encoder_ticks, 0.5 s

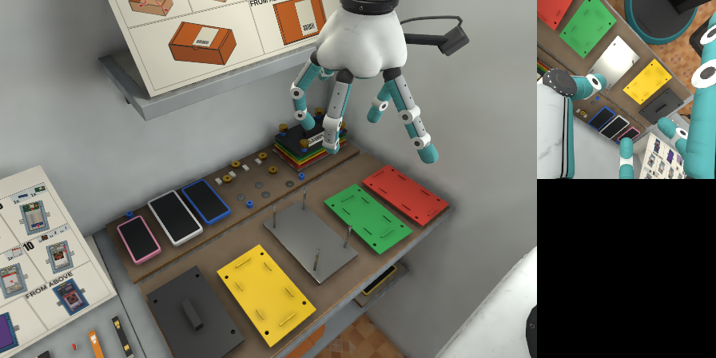R joints -1 -11 125 0 67 -78, 417 4 391, 0 -1 -100, 19 98 0, 82, tips 0 -49 147, 111 -36 131, 29 40 147, -29 40 147, -111 -36 131. Torso joints 795. Base. Camera 186 309 648, 57 -42 -70, -60 -80 -1
2040,1918,3466,2044,2805,1157,82,0,-49,147,111,-36,131,29,40,147,-29,40,147,-111,-36,131,795,0,0,2048

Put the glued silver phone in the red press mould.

1973,1939,3441,2047,2810,1200,82,0,-49,147,113,-36,129,29,39,147,-29,39,147,-113,-36,129,795,0,0,2048
